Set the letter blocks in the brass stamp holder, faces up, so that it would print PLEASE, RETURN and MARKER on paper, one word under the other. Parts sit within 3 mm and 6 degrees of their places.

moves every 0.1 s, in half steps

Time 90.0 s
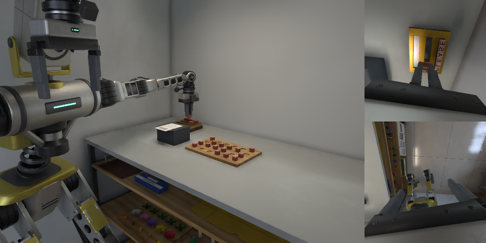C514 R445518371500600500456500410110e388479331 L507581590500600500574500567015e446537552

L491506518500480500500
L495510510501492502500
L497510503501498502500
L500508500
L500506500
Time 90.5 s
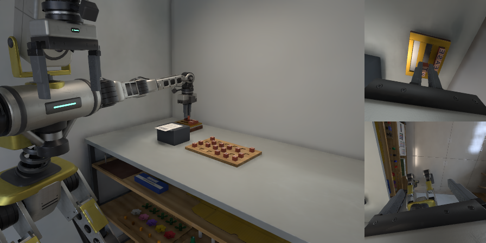C514 R445518371500600500456500410110e388479331 L505583592500600500568500574015e446537552

hold
hold
hold
L502510499502498499500
L501520497
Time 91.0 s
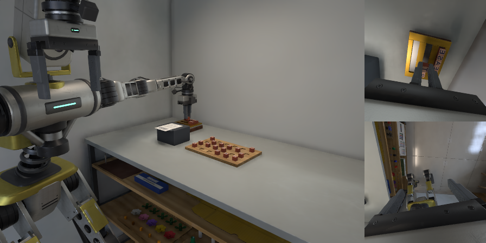C514 R445518371500600500456500410110e388479331 L505585592500600501567500574015e446537552

L501522497
L500520500
L502514499
L503510497
L503508497
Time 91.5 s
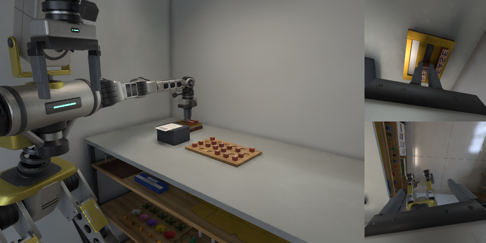C514 R445518371500600500456500410110e388479331 L506589591500600501567499574015e445538552

L502508499
hold
hold
hold
L500500500500500500510
hold
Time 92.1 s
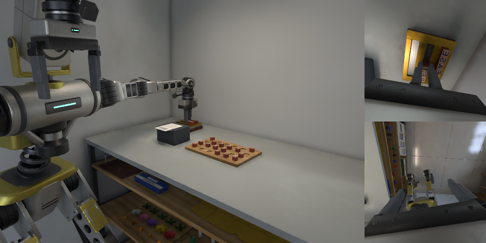C514 R445518371500600500456500410110e388479331 L506590592500600501567500574015e445538552

hold
hold
L500490500
L500472500
L503466491500506500500e504504499
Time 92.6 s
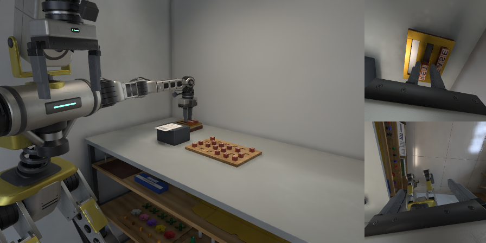C514 R445518371500600500456500410110e388479331 L506588592500600501567500574025e445537552

L510472478500516500500e502504499
L520484458500532500500
L529494438500548500500
L538500416500564500500
L546500399500576500500
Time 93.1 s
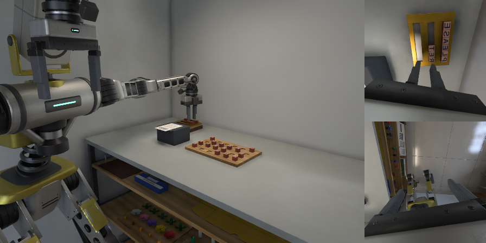C514 R445518371500600500456500410110e388478330 L511583581500600501585499553025e445538552

L551500389498584501500
L552500387498586501500e530496490
L552500387498586501500
L552498387500586500500
L546504395500580500500
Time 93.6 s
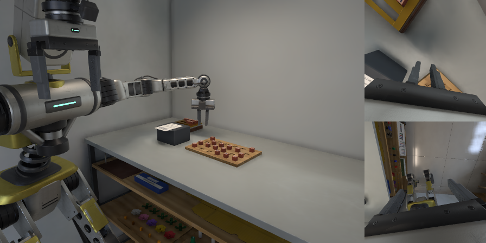C514 R445518371500600500456500410110e388479331 L526583548500600501595500470025e454535550

L542510407498570501500
L532516429498554501500
L522520451500538500500
L514518470499522498500
L508514485499512498500
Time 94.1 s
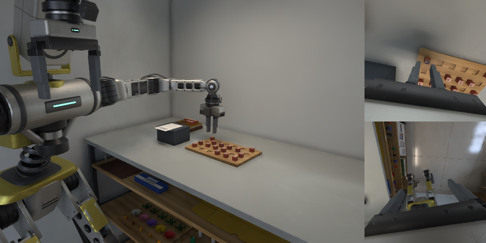C514 R445518371500600500456500410110e388478330 L533587531500600501572500431025e462533545

L503510495
L499508498
L500504500498500501500
hold
hold
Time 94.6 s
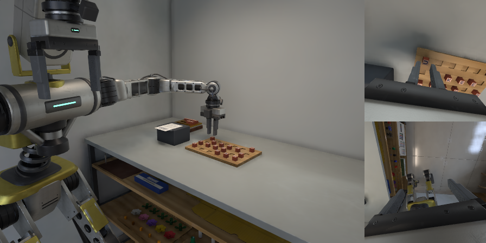C514 R445518371500600500456500410110e388478330 L534589531500600500571500429025e463533545

hold
L500512500
L501524502
L501528502
L500522500
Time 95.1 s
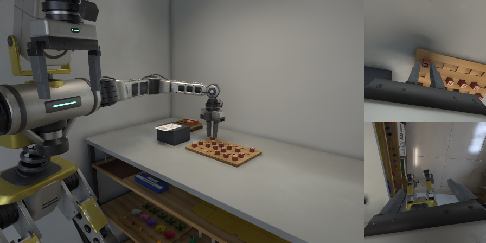C514 R445518371500600500456500410110e388479330 L534593531500600500571500429025e463533545

L500512500
L500504500
hold
hold
L500500500502500499475
hold
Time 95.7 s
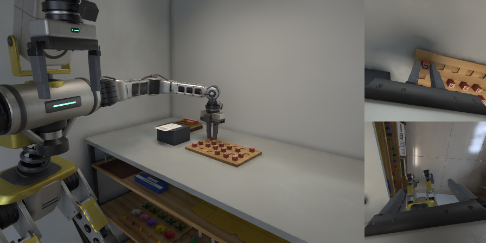C514 R445518371500600500456500410110e388479330 L534594531500600500571500429015e463533545

L500500500500500500500
hold
L500488500
L500468500
L498454507500504500500
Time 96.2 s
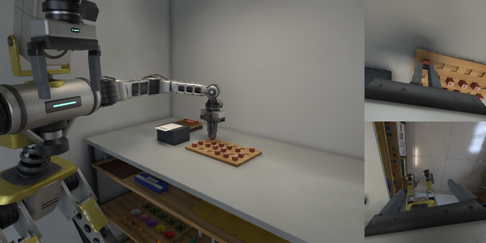C514 R445518371500600500456500410110e388479330 L534591531500600500571500429015e463533545

L491452518500512500500
L482458537500526500500
L472468557501538502500
L463480575501550502500
L455490590500562500500e455518518
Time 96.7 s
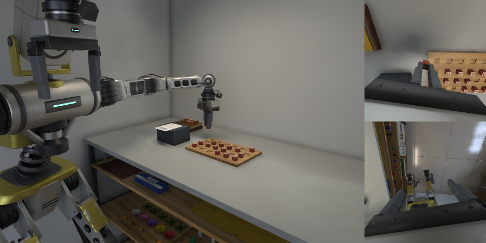C514 R445518371500600500456500410110e388479330 L529582540500600500554500416015e457534548

L452496599500568500500e455520517
L450500600500568500500e461518515
L452502599500570500500
L450502600502570499500
L450500600502570499500
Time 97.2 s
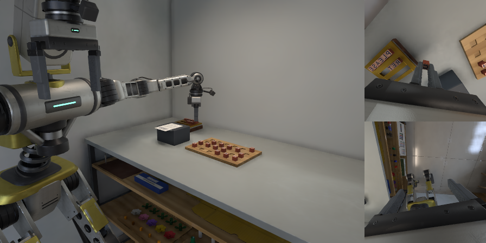C514 R445518371500600500456500410110e388479330 L515581569500600500488500401015e446537552

L450500600502570499500
L456500592501566502500
L461500582501556502500e503500497
L471500562502544499500
L481502540502530499500
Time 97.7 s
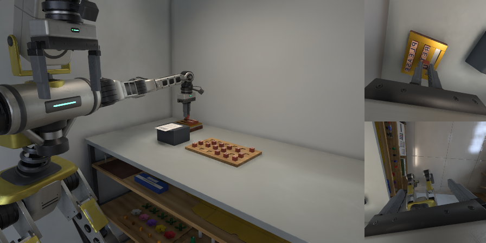C514 R445518371500600500456500410110e388478330 L504581591500600499439500421015e444537553

L488504523503518501500
L497508511500508500500
L499510504
L500508500
L500506500
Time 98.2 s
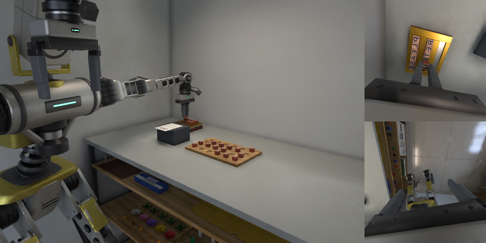C514 R445518371500600500456500410110e388478330 L502583595500600500433500426015e444537553

L502504499
hold
hold
hold
L502510499
L502520499500502500500
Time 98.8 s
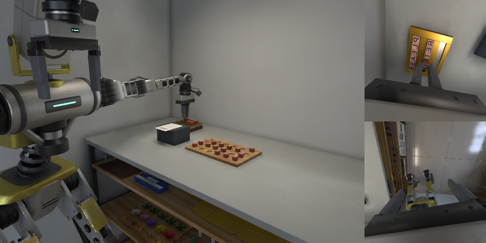C514 R445518371500600500456500410110e388478330 L503584595500600500433500426015e445537553

L502522499
L502518499
L501514497
L503510497
L503508497
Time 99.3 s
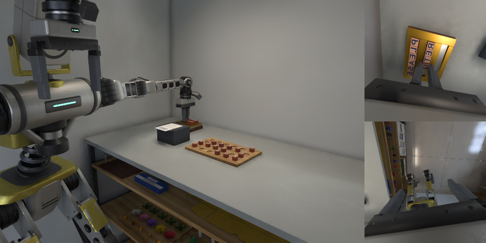C514 R445518371500600500456500410110e388478330 L503589594500600500432500426015e444537553

L501508497
hold
hold
L502500499
hold
L502500499500500500510
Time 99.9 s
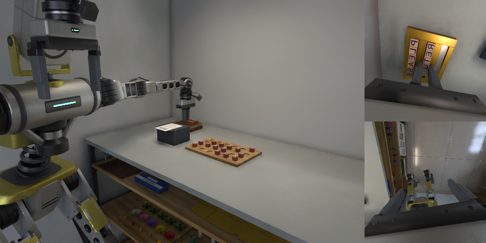C514 R445518371500600500456500410110e388478330 L503590594500600500432500426015e444538553

hold
hold
hold
L498498501
L498482501
L501466497
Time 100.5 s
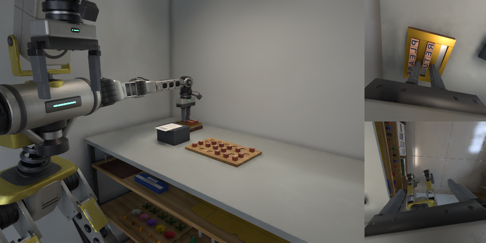C514 R445518371500600500456500410110e388478330 L503587594500600500432500426025e444537553

L505466484
L511478467
L520490443e488512502
L527496420
L535500399500502500500
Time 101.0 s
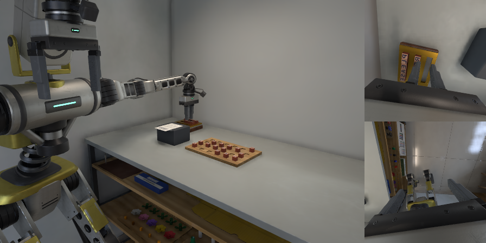C514 R445518371500600500456500410110e388479331 L508583580500600500432500426025e442538553

L538500383
L542500375498502501500
L544500375
L544500375498502501500
L542500375
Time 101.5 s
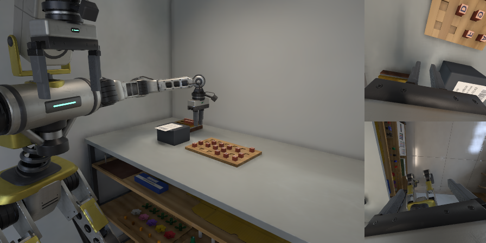C514 R445518371500600500456500410110e388478331 L519583547500600500431500428025e447537552

L542500375
L543500377500502500500
L543500377
L541502378
L537508392497502499500
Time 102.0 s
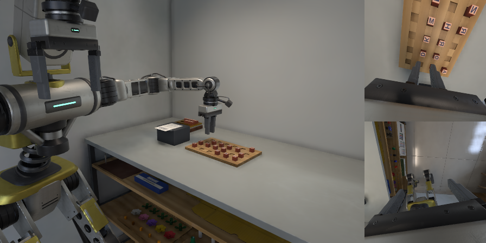C514 R445518371500600500456500410110e388478331 L530583514500600501430500428025e463532545

L532514408
Re502500499 L523518434e540486473
L516518457
L508514479
L503514491
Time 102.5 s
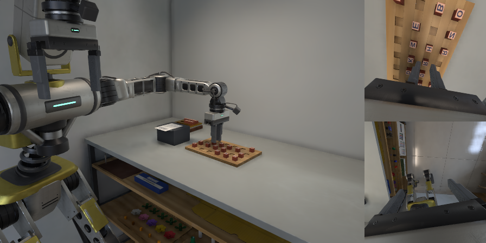C514 R445518371500600500456500410110e388479330 L535588501500600500430500429025e473530538

L501510497
hold
L500502500
hold
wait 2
L498512501
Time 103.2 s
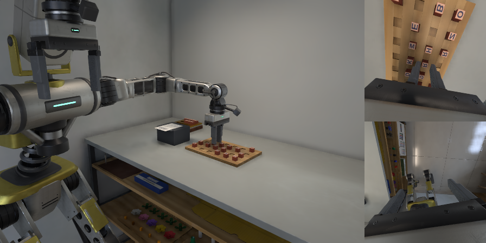C514 R445518371500600500456500410110e388479330 L535589501500600500430500429025e473530538

L498524501
L500528500
L502522499
L500512500
hold
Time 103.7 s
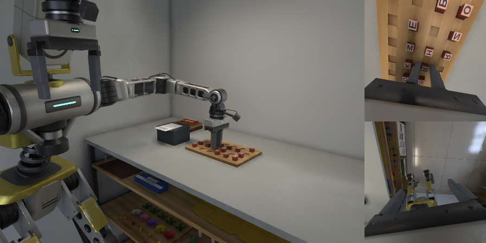C514 R445518371500600500456500410110e388479330 L535594501500600500430500429025e473531538

hold
L500500500500500500475
hold
hold
hold
L500496500
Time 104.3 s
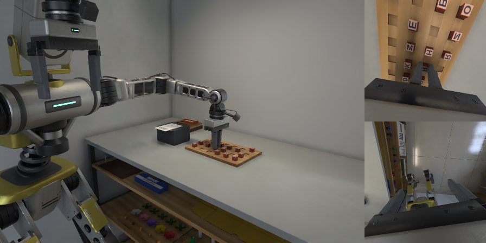C514 R445518371500600500456500410110e388479330 L535594501500600500430500429015e473531538

L500478500
L501460502
L495452512500490500500
L491454524500478500500
L484462543500460500500
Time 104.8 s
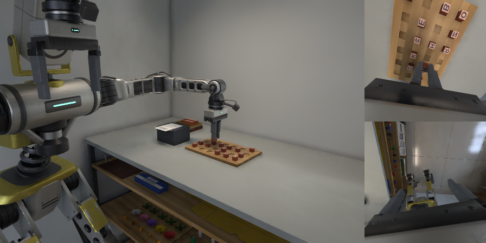C514 R445518371500600500456500410110e388479330 L534584504500600500438500421015e471530540

L479474559501444502500
L473486574501428502500
L469494586500420500500
L466498591502416499500
L466500591500414500500
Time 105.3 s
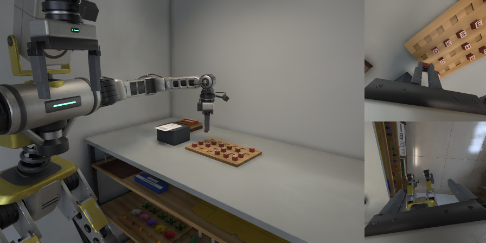C514 R445518371500600500456500410110e388479330 L526581526500600500503500400015e459533547

L468502590501414502500e451520518
L468502590500414500500e455524517
L468500590500414500500
L466500591501414502500
L466500591501414502500
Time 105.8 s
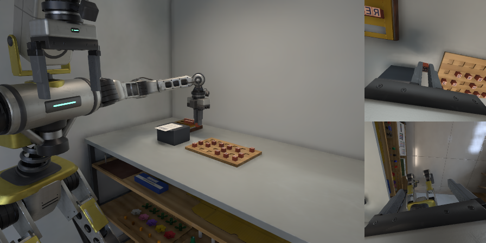C514 R445518371500600500456500410110e388479330 L517581550500600499574500433015e447538552

L466500591502414499500
L467500593502414499500e477512505
L468500590500414500500e484512503
L468500590500414500500e488508502
L466500591503414501500e492504501
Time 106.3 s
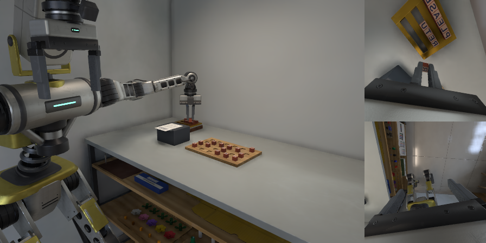C514 R445518371500600500456500410110e388479330 L509581572500600499600500498015e441540553

L468500590501416502500
L469500588500418500500
L472500578502426499500
L476500564502438499500
L485500545503456501500
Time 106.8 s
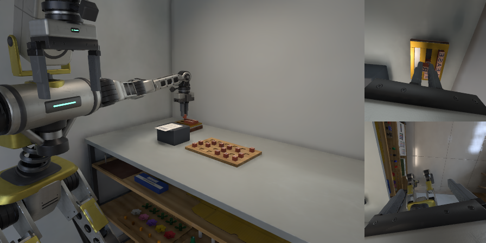C514 R445518371500600500456500410110e388479330 L501581594500600499574500567015e442539553

L490502528503472501500
L495506516500486500500
L498510507500494500500
L501510502
L500508500
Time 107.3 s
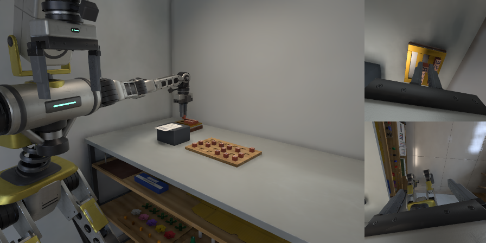C514 R445518371500600500456500410110e388479330 L500583597500600500567500574015e444538553

hold
L500502500
hold
hold
L502510499
L502520499
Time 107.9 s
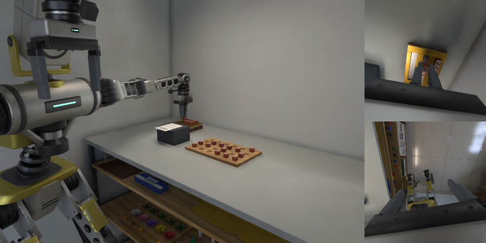C514 R445518371500600500456500410110e388479330 L500584597500600500567500574015e444538553

L500522500e497512499
L500518500
L501514497
L503510497
L503508497
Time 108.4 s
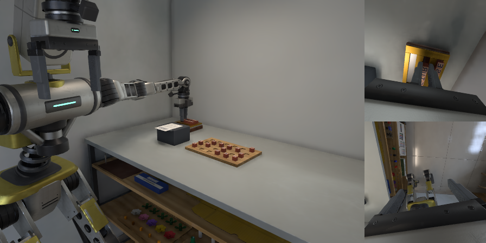C514 R445518371500600500456500410110e388479330 L500589597500600500567500574015e444540552

L502508499
hold
hold
hold
hold
L502500499500500500510
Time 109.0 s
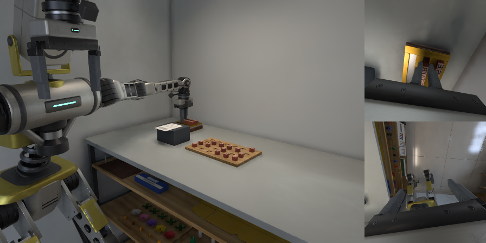C514 R445518371500600500456500410110e388479330 L500590597500600500567500574020e444540552

hold
L500498500
L498482501
L499466496
L505456484500506500500
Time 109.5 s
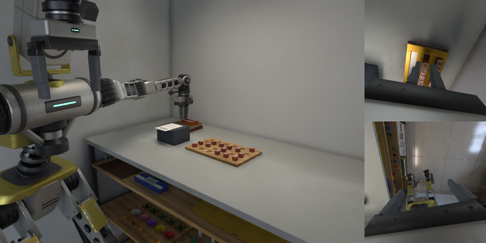C514 R445518371500600500456500410110e388479330 L500586597500600500567500574025e444539553

L511456467500514500500
L520460443500522500500
L527466420500530500500
L537472398500540500500
L541480384500546500500
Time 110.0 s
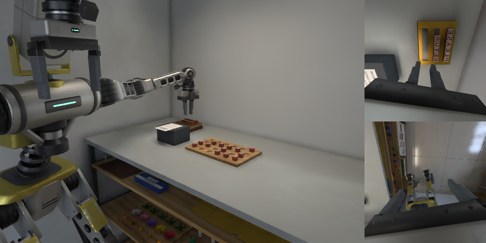C514 R445518371500600500456500410110e388479330 L506576580500600501583499556025e441539553

L543492377498548501500
L542498375498548501500
L544500375498550501500
L544500375498550501500
L544502375498548501500
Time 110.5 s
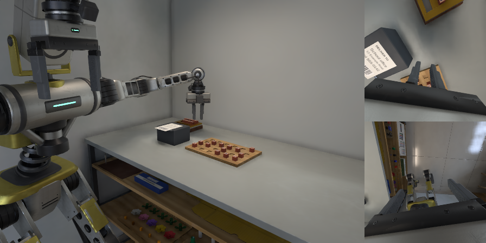C514 R445518371500600500456500410110e388479330 L519575544500600501599500511025e447536552

L545502377498548501500
L545500377498548501500
L543500377498548501500
L542500375500548500500
L543502377499548498500
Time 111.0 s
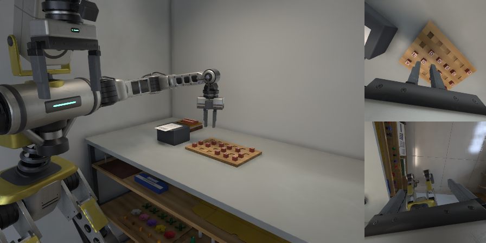C514 R445518371500600500456500410110e388479330 L530575511500600501594501467025e465531544

L543510377497548499500
L542520382498548501500e571480440
L537536394500542500500
L532546410499534498500
L522548436499526498500
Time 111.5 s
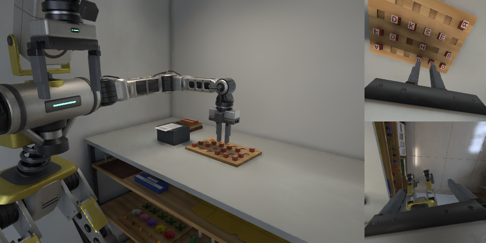C514 R445518371500600500456500410110e388478330 L539582484500600500577501436025e482528529

L516536457499516498500
L510524478500508500500
L503518491500504500500
L501510497
L500506500
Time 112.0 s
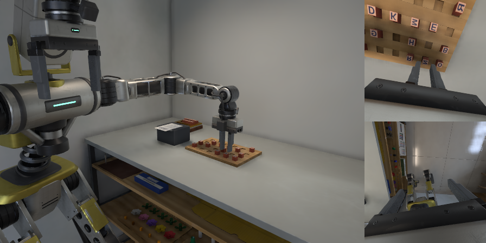C514 R445518371500600500456500410110e388478330 L541589478500600500571500429025e486529524

hold
hold
hold
L500512500
L499524503
L499528503
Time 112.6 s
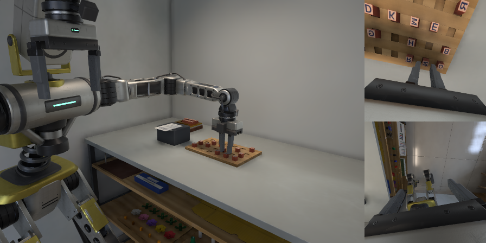C514 R445518371500600500456500410110e388478330 L541591478500600500571500429025e486530524

L500522500
hold
hold
L500500500
L500500500
L500500500500500500475
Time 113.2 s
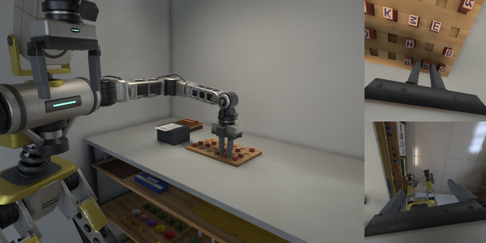C514 R445518371500600500456500410110e388478330 L541594478500600500571500429025e486531524

hold
hold
hold
L500496500
L500478500
L499458503
